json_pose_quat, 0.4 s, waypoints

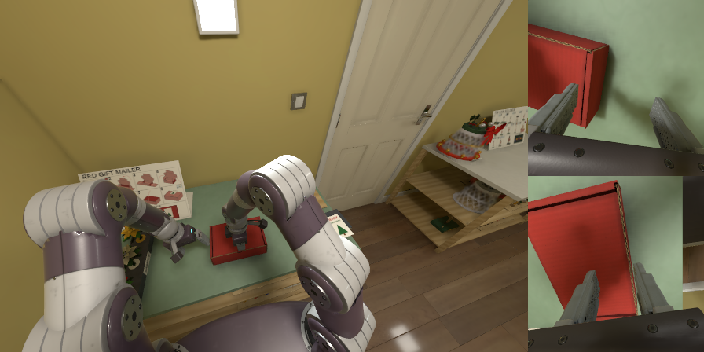R 389 -12 125, 11 0 -99, -99 0 -11, 46. L 418 167 109, 10 -25 -96, -1 97 -26, 94. Base. Camera 24 -19 772, 73 -18 -66, -23 -97 0
{"right": {"position": [0.389, -0.012, 0.125], "rotation": [0.040, -0.706, 0.706, -0.037], "gripper": 0.046}, "left": {"position": [0.418, 0.167, 0.109], "rotation": [0.047, -0.012, 0.991, -0.128], "gripper": 0.094}, "base": [0.000, 0.000, 0.000]}

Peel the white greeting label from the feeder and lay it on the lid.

{"right": {"position": [0.407, -0.058, 0.152], "rotation": [0.053, -0.705, 0.703, -0.083], "gripper": 0.040}, "left": {"position": [0.442, 0.141, 0.120], "rotation": [0.032, -0.007, 0.997, -0.075]}}
